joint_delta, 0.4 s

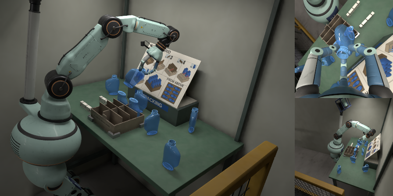R joints 18 29 66 7 112 -28, 420 -107 296, -51 25 -83, 86 25 -45, 28, tips 0 -21 146, 17 11 145, -21 12 146. Torso joints 268. Base. Camera -571 -1144 805, 64 63 -43, 73 -68 10

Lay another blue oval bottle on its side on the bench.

R605502576410458128485t500508497i494497498m510492495 B500500500
